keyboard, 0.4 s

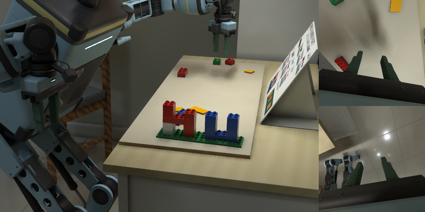R -258 465 1089, 0 100 1, -39 0 -92, 46. L 251 535 2002, -1 100 -1, 63 0 -78, 46. Base. Camera 1436, 0 36 93, 100 0 0

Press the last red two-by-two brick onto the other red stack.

L> d33 f19 w89 q7
